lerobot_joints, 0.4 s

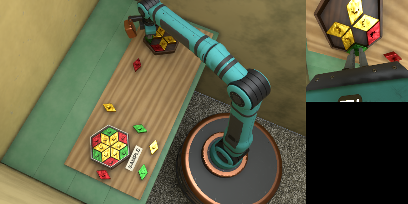R joints 22 7 96 0 76 -57, 681 -249 71, 0 0 -100, -58 81 0, 13. Camera 300 489 1403, 14 -31 -94, -89 -46 2
{"j1.pos": 21.9, "j2.pos": 7.4, "j3.pos": 96.3, "j4.pos": -0.1, "j5.pos": 76.2, "j6.pos": -57.5, "grip.pos": 11}

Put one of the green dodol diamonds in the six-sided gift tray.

{"j1.pos": 21.8, "j2.pos": 7.7, "j3.pos": 97.3, "j4.pos": -0.1, "j5.pos": 74.9, "j6.pos": -57.5, "grip.pos": 9}
